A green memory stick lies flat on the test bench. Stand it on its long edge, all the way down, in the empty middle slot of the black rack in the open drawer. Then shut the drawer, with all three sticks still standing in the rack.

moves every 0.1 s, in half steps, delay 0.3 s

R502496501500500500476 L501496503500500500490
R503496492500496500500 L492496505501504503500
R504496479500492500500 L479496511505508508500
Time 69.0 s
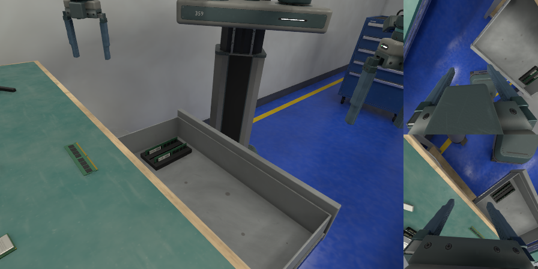C533 R421556434500600500600500494080e438493453 L581556352500600500400500507080e584493377

R506496452500482500500 L456494522509516515500
R511496422500472500500 L430490537515526526500
R513496400500464500500 L408484546516534536500
R513496388498460499500 L397476552514538542500
R513496384498458499500 L392468553513540543500
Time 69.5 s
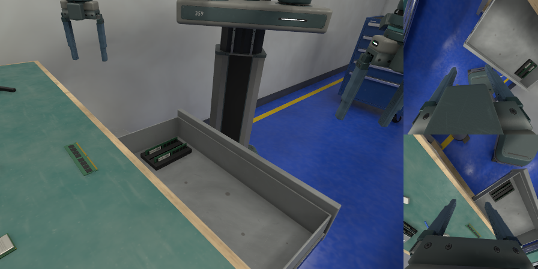C533 R422556426500600500600500503063e438493447 L574556355492600506402492516070e583493376

R514496382498456499500 L392460553512540545500
R514496382499456502500 L393452551508536547500
R515496385499458502500 L395446552507534549500
R514496401498464499500 L408446549505530545500
R510496419498470499500 L426452539503522537500
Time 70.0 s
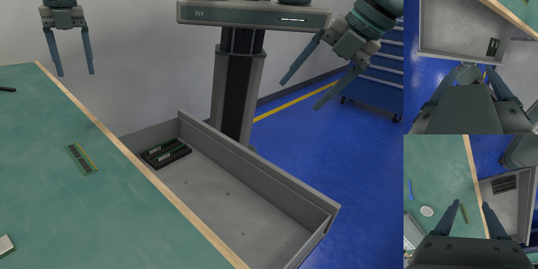C533 R425556395500600500591500541056e438493419 L546549369461588526424453545070e576493377

R508496441498478499500 L447462528502516527500
R506496464500486500500 L468474518500510519500
R503496483 L485484509
L495490504500500504500
R502496501497500501500
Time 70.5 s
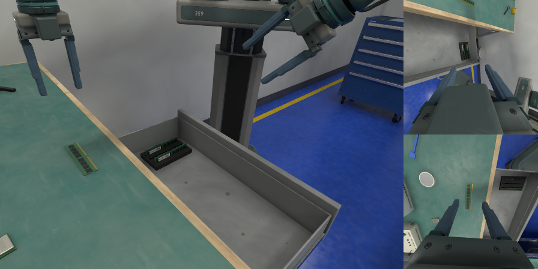C533 R427556372500600500576500565056e439493395 L526538379442571540454431556070e568493379

L502496501500500500500
hold
R501500503 L501500503
R501510503e499514497 L502510504e501514498
R501524503e499528497 L502524504e501528498
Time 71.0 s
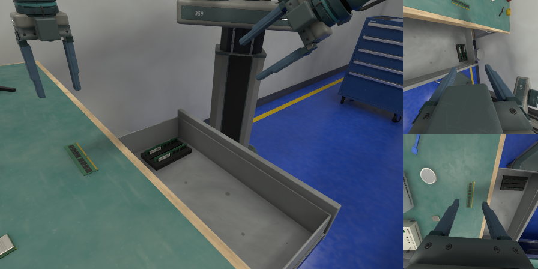C533 R428556370500600500575500566056e439493393 L524537379440569540457430557070e567493379

R502538501e499538497 L502540501e498538499
R502550501e499544497 L502550501e496544500
R501554503e499546497 L502552501e494546501
R501552503e499544497 L501550503e497544501
R501552503e499544497 L501548503e498544499
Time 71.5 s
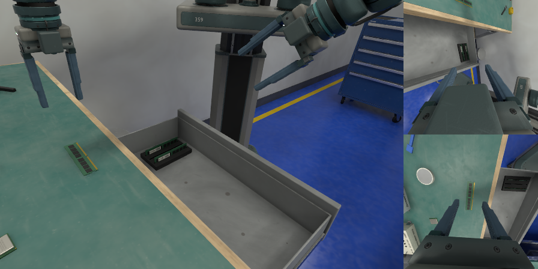C533 R428563371500600500575500566056e439499393 L524544379441570540457430557070e567499379

R502554501e499544497 L502548501e498544499
R502552501e499544497 L502546501e499544497
R502552501e499544497 L502546501e498544499
R501552503e499544497 L502548501e498544499
R501550503e499544497 L502544501e501544498
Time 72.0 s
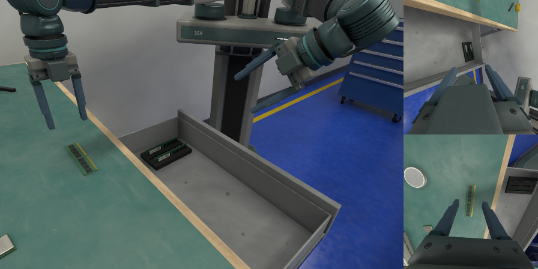C533 R428576371500600500575500566056e439511393 L524557379441571540456431557070e567511379

R502542501e499544497 L501536503e502544497
R502528501e499532497 L501522503e505532496
hold
hold
hold
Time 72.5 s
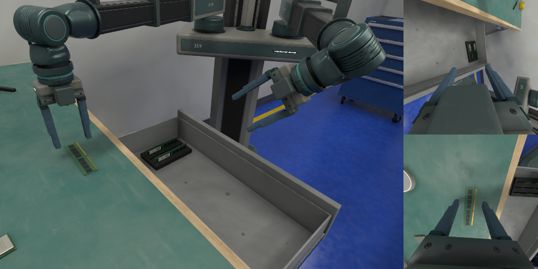C533 R428588371500600500575500566056e439524393 L524569379440569540457430557070e567524379

R502502501e499506497 L502502501e501506498
R502514501e499518497 L502514501e501518498
R502522501e499526497 L502522501e501526498
R501518503e499522497 L502520501e501522498
R501506503
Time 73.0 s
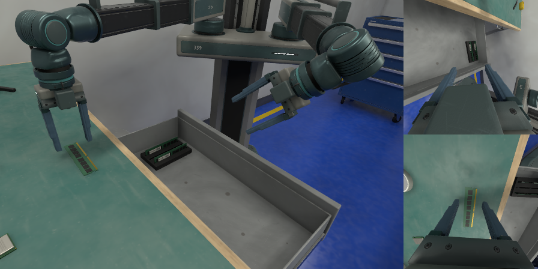C533 R428589371500600500575500566056e439526393 L524570379440569540457430557070e567526379

hold
hold
L501496503
hold
hold
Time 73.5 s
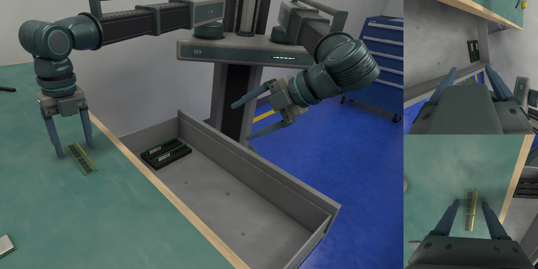C533 R428593371500600500575500566056e439530393 L525574379440569540457430557070e567530379

hold
R502494501 L502494501
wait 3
R501496503500500500460
R501496503500500500460 L501496503
R502496501500500500460
R502496501500500500460
R502496501500500500462
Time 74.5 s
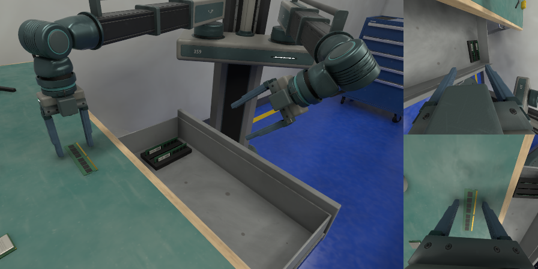C533 R428593371500600500575500566056e439530393 L525573379440569540457430557070e567530379

hold
hold
hold
hold
hold
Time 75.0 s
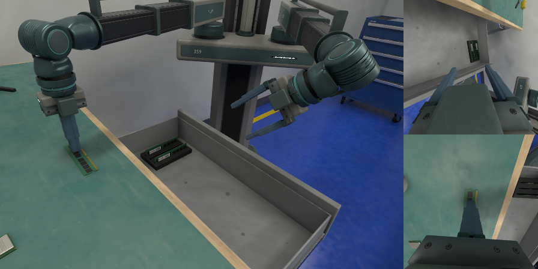C533 R428593371500600500575500566000e439530393 L524573379440569540457430557070e567530379

hold
R499496502500500500540
R499496502500500500540
R502496501500500500540
R502496501500500500540
R502496501500500500535
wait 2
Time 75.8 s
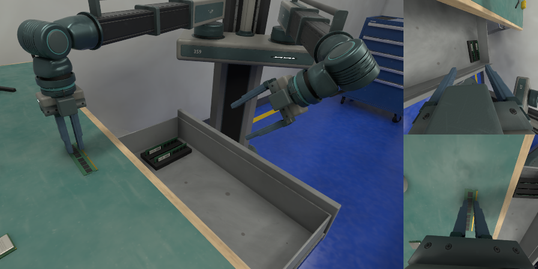C533 R428593371500600500575500566021e439530393 L524573379440569540457430557070e567530379

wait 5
R501498503 L502498501
R501500503 L502500501
R502500501 L502502501
R502498501
L501496503
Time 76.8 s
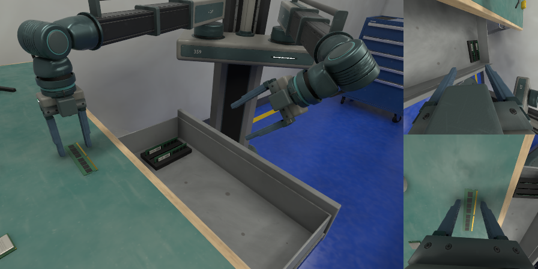C533 R428593371500600500575500566048e439530393 L524574379440569540457430557070e567530379

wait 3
R501496503500500500460
R501496503500500500460
R502496501500500500460
hold
R502496501500500500460
R501496503500500500490
R501496503499500502490
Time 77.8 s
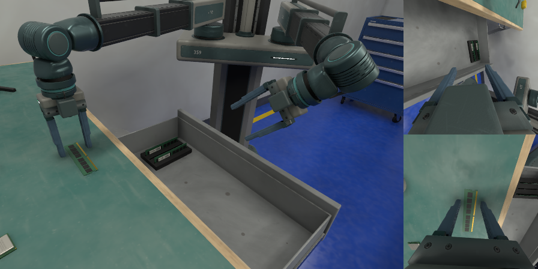C533 R428593371500600500575500566043e439530393 L524574379440569540457430557070e567530379

R501496503499500502490
R502496501
hold
hold
hold
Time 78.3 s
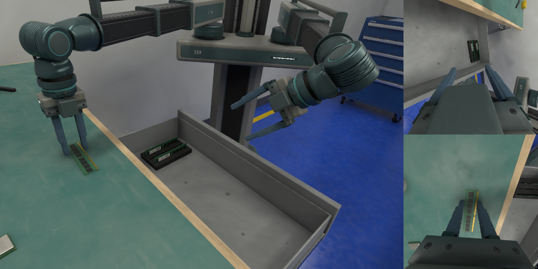C533 R428593371500600500575500566030e440530393 L524574379440569540457430557070e567530379

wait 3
R502488501e498492499 L502488501e501492498
R502474501e498478499 L502474501e501478498
R501462503e498468499 L501464503e501468498
R501464503e498470499 L501466503e500470500
L501480503
L502492501
hold
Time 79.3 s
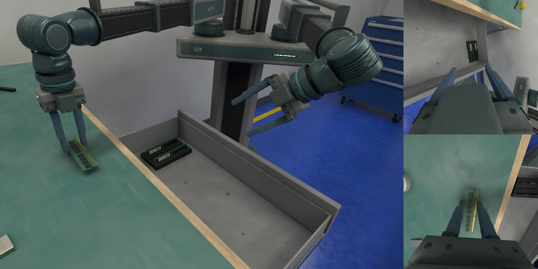C533 R428590371500600500575500566030e440527393 L524570379440569540457430557070e567527379

hold
hold
R511494505497492498500 L500496504
R526494507493484493500 L497496505
R550492514486470492500 L493496507
R571492518481456488500 L490496508
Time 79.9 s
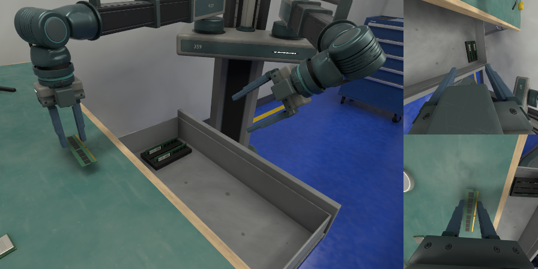C533 R428588371500600500575500566030e440525393 L524568379440569541457430557070e567525379

R587488523474446489500 L488496512
R593484525470444488500 L488496512
R596480524466442491500 L487496513
R595476521465442492500 L487496513
R594474523463444496500 L486496510
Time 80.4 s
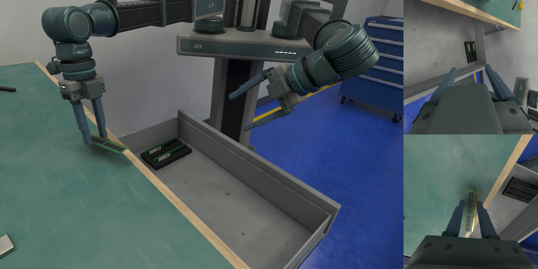C533 R442587374510599487551506586030e447524404 L522568381440569540457430557070e565524380

R596470524462446497500 L486496510501498498500
R596466524460446501500 L488496512
R594462523457448504500 L487496513
R594460523456450506500 L487496513
R589458524456454506500 L488496512
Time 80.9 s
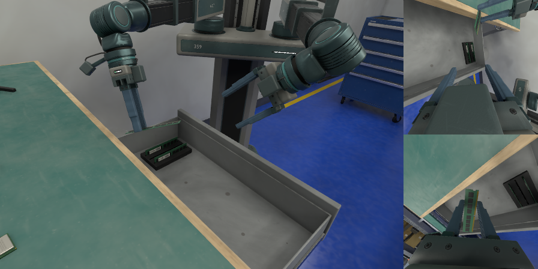C533 R468581380527590466502535594030e461525424 L518568384440569540456430556070e562525383

R577462520461462506500 L489496510
R560468516468470506500 L493496507
R540476511478480505500 L494498506
R526482507486488503500
hold
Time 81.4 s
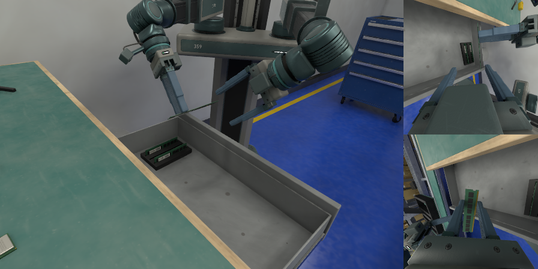C533 R492572385541575449463565566030e475524440 L515568387441569540456430556070e559524386

R503494502498498499500
L501496503
hold
hold
hold
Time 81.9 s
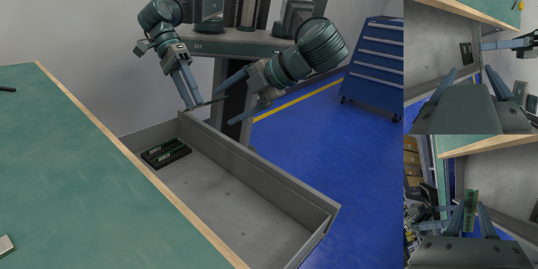C533 R498569386545570445455571554030e478524444 L514568387441570540456430556070e558524386

hold
L502496504
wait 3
L495496504
L489496510
L480496518501498498500
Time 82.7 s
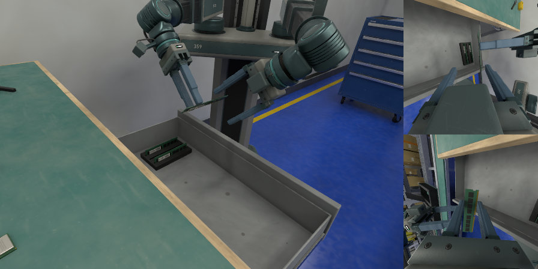C533 R498569386545570445455571554030e478524444 L514568387441570540456430556070e558524387

L472496523
L472496523
L477496519500500500460
L484496514500500500460
L490496508500500500460
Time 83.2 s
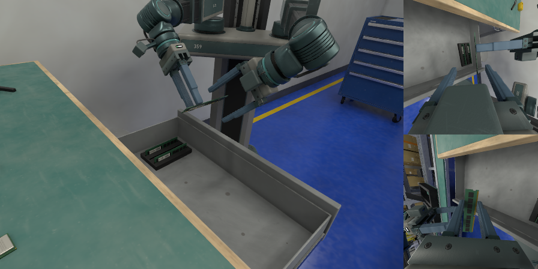C533 R498569386545570445455571554030e478524444 L510568390441570540455430555070e555524389

L497496505
hold
L501496503
L501496503500500500460
L502496501500500500460
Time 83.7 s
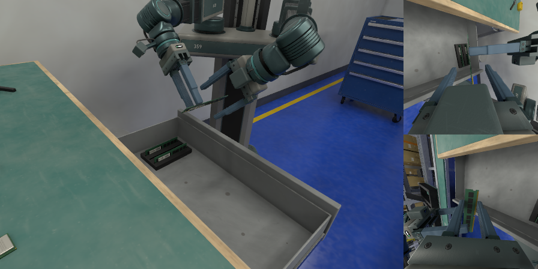C533 R498569386545570445455571554030e478524444 L506568393441570540455430555070e551524392

L502496501500500500461
hold
hold
hold
hold
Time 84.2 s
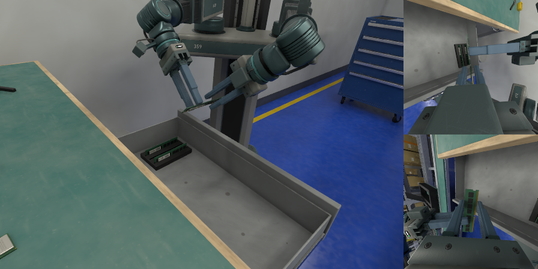C533 R498569386545570445455571554030e478524444 L506568393441569541455429555010e552524392

hold
R502496501500500500520
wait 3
R501496503
hold
R496498507
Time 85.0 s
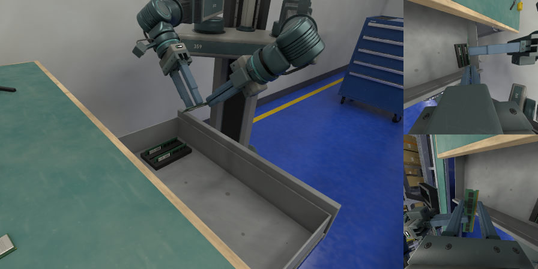C533 R498569386545570445455571554038e478524444 L506568393441569541455430555002e552524392

R484498514
R466492524498500499500 L496502507497498498500
R450484535494502494500 L489510514493498493500
R451470531491504485500 L472526530483498485500
R469452512488506474500 L453544549473496476500
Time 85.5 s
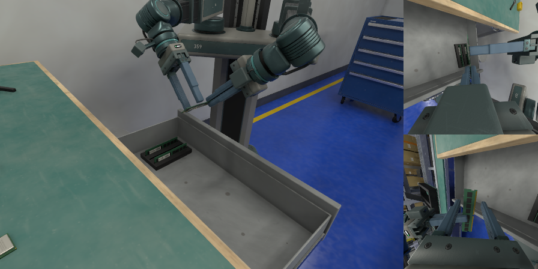C533 R496569387545570445455571554050e477524445 L506568393441569541455429555002e552524392

R484438495483506466500 L441552562465496469500
R490430489482506465500 L437550567462496467500
R494424487482506465500 L437542567459494468500
R496422488481504462500 L437530567459494468500
R495424490483504466500 L443518561464496471500
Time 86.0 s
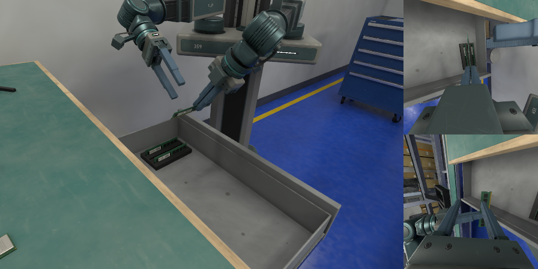C533 R487560392554556437471582548050e465524453 L497577403452584525443449565002e538524410

R496434491486502470500 L451510552471496475500
R499450494490502478500 L464502539478496482500
R499466497492500486500 L477498526486498489500
R501478498495500492500 L489496514491500495500
hold
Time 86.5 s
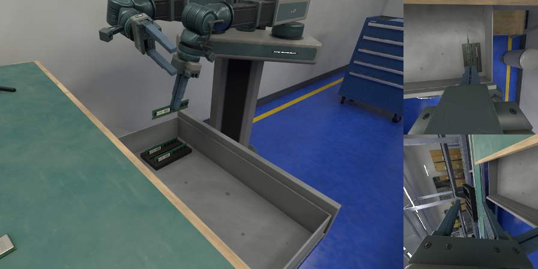C533 R485542388564527428500594535050e458524454 L481586419478597492432491573002e512524443

hold
hold
hold
L502498501
R502504504e500506500 L502504501e500506500
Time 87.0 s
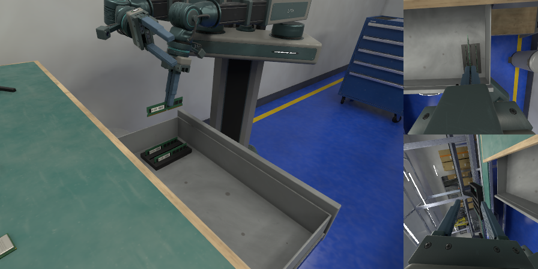C533 R484537388566520427507594532050e457524454 L478586422483597484431500572002e507524450

R502516504e500520500 L502516504e499520502
R502530501e500534500 L502530504e499534502
R502542501e501540498 L502542501e497540498
R502552501e501544498 L502552501e494544494
R502552501e501544498 L502554501e493544496
R502550501e500544500 L502554501e495544497
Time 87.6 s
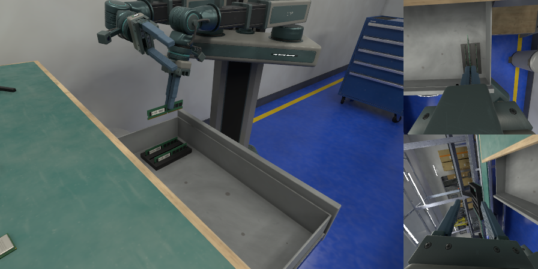C533 R484540388566520427507594532050e457528454 L478588423483597484431500572002e507528450

R503548502e500544500 L502554501e497544498
R502544504e502544501 L502552501e498544499
R501546503e500544500 L502552501e498544499
R502546501e500544500 L502552501e497544501
R502548501e500544500 L501554503e497544501
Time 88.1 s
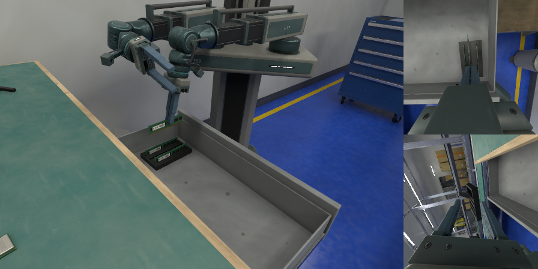C533 R484555388565522428506594533050e457541454 L478602423484598485431500572002e506541449

R503546502e500544500 L501554503e497544501
R502546504e500544500 L502552501e498544499
R502540501e500544500 L502548501e502544501
R502530501e499540502 L502536501e504540505
R502514501e499524502 L502520501e502524504
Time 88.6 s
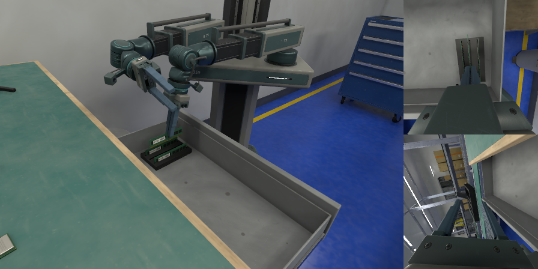C533 R484567388565522428506594533050e457553454 L478615423484598485431500572002e506553449

hold
hold
L501496503
L500498504501502498500
L500498504
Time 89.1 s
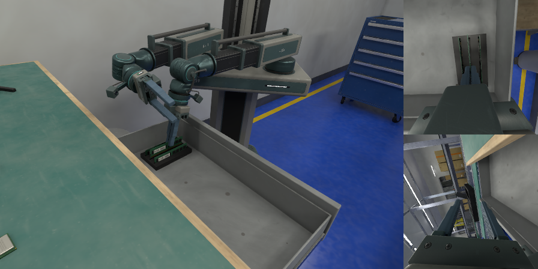C533 R484574388566520427507595532050e457561454 L478623423483597484431500572002e507561449

hold
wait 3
R501500503 L502500501
R501508503e500510500 L501508503e499510502
R502512501e500516500 L501512503e499516502
R502508501e500512500 L502508501e499512502
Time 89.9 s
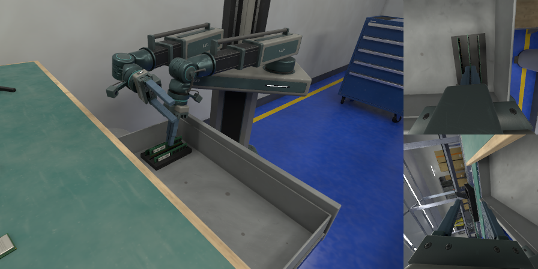C533 R484574388566520427507595532050e457561454 L477623423484598485432500573002e506561449

hold
hold
hold
R503500502 L502502501
R503508502e502512501 L502508501e499512502
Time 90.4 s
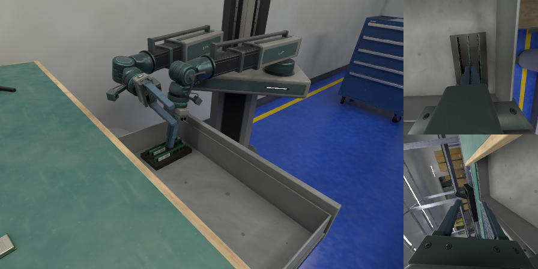C533 R484576388566520427507594532050e457564454 L477625423484598485432500573002e506564450

R502510501e500514500 L502510501e499514502
R502506501e500508500 L502506501e499508502
hold
hold
hold
L501496503499500502512
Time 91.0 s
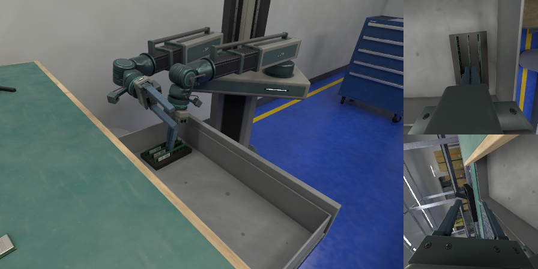C533 R484578388566520427507595532050e457566454 L477627423484598485432500573002e506566449

hold
hold
hold
hold
hold
hold
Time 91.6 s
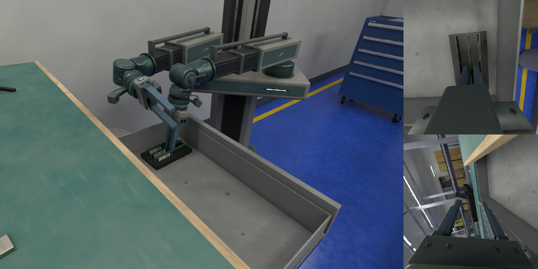C533 R484579388566520427507594532050e457566454 L477627423484598485432500573014e506566450

hold
R501492503 L500492500
R501478503e500482500 L500480500e498482499
R502462501e500466500 L502462501e497466501
R502450501e500456500 L503450502e501456503
R502448501e500454500 L502448501e499454502
R503454502e500458500 L502454501e498458499
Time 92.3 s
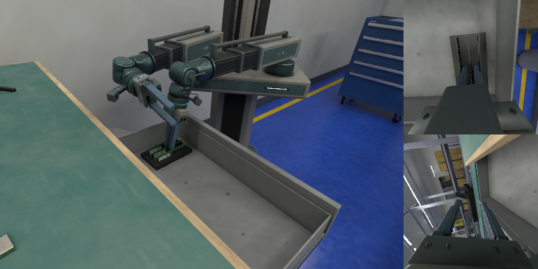C533 R484576388566520427507595532050e457564454 L477624423484597485432500573014e506564450

R503468502e502472501 L502468501e497472501
hold
hold
hold
hold
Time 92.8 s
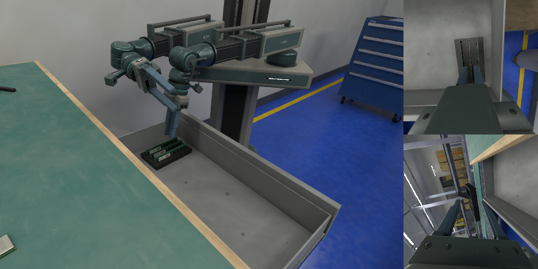C533 R484566388566520427507594532050e457553454 L477614423484597485432500573014e506553450

L513494498495500504500
L529490495491500511500
L557478488484500523500
L579466483477500533500
L593456480474500538500
L598448474476500539500
